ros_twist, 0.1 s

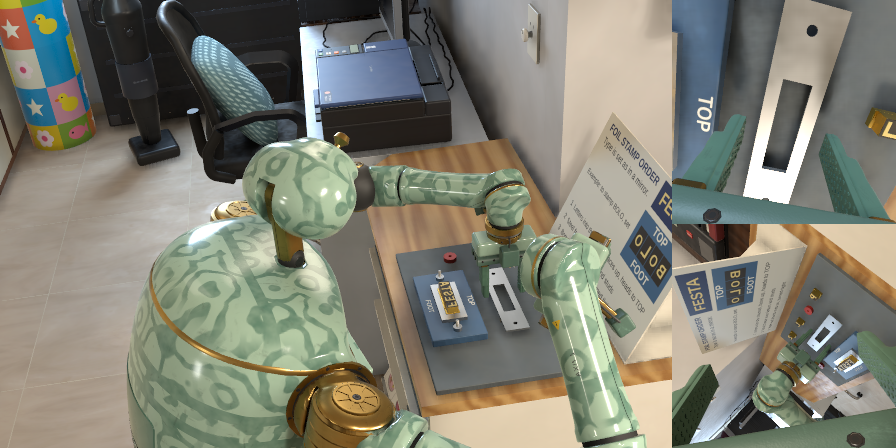R 504 -161 322, 53 53 -66, -68 -21 -71, 110. L 591 197 48, -1 0 -100, 97 -25 -1, 59. Camera -98 -987 1096, 25 80 -54, 93 -36 -10

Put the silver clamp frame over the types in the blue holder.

right_twist: {linear: {x: 0.000, y: 0.000, z: 0.000}, angular: {x: 0.00, y: 0.00, z: 0.00}}
right_gripper: {position: 0.110}
left_twist: {linear: {x: 0.010, y: -0.010, z: -0.026}, angular: {x: 0.00, y: 0.00, z: 0.00}}
left_gripper: {position: 0.059}
